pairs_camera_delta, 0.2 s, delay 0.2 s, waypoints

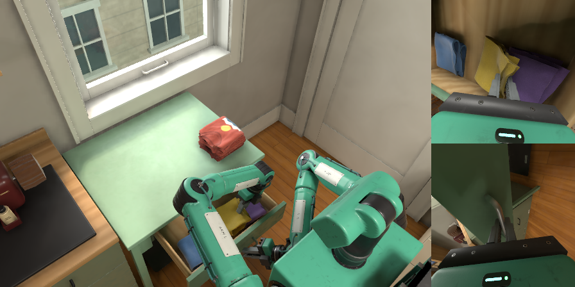R 119 417 1299, -80 13 58, 37 88 31, 10. L 105 273 1399, -34 78 52, 69 -17 71, 14. Base. Camera 1912, 1 -67 -74

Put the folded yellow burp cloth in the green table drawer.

R: position x=+0 y=+0 z=+0 rotation rx=-0.1 ry=+0.5 rz=+0.1 grip=-10 | L: position x=+6 y=-6 z=+0 rotation rx=+8.3 ry=+8.2 rz=-6.0 grip=+28 | base forward=+0 left=+0 turn_left=+0.0
